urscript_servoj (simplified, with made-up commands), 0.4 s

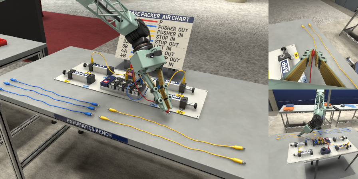R joints 20 68 59 -45 71 -55, 870 -548 73, -36 -58 -73, -84 55 -2, 12. Torso joints 167. Camera 128 -725 567, 80 34 -49, 41 -91 3
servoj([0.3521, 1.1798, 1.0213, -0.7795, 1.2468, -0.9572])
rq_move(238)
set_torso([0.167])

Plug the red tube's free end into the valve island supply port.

servoj([0.3781, 1.0220, 1.1299, -0.5050, 1.1237, -1.0271])
rq_move(255)
